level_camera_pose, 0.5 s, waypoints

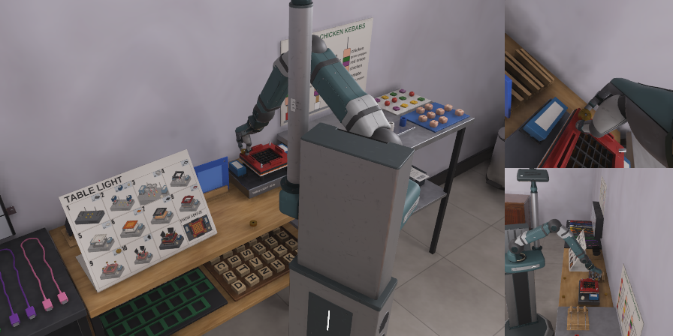R -59 914 1548, -1 100 1, -56 -1 83, 13, tips 16 27 124, 15 65 126, 7 45 63. Base. Camera 1033, -2 54 84, 100 3 0
R485729637499600501444499583013t500500500i500500500m500500500 B500500500

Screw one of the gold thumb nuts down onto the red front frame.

R482728633502600497441504581013i500501500m500500501
